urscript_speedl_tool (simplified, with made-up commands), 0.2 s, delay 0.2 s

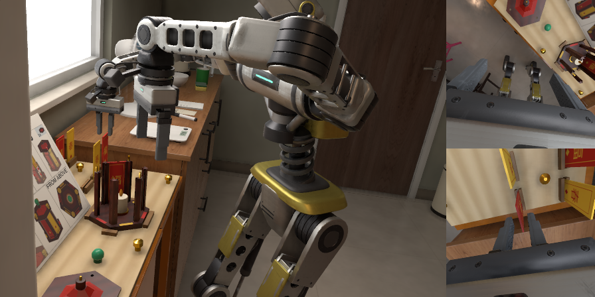R -339 496 1358, 0 100 0, -100 0 8, 25. L -107 301 790, 0 100 0, -46 0 89, 110. Base. Camera 1373, 4 35 94, 99 -12 0

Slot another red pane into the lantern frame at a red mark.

right: speedl(in_tool([0.001, 0.000, 0.053, 0.00, 0.00, 0.00]), a=5)
right: rq_move(197)
left: speedl(in_tool([0.000, 0.000, 0.000, 0.00, 0.00, 0.00]), a=5)
left: rq_move(0)
set_base([0.000, 0.000, 0.00])
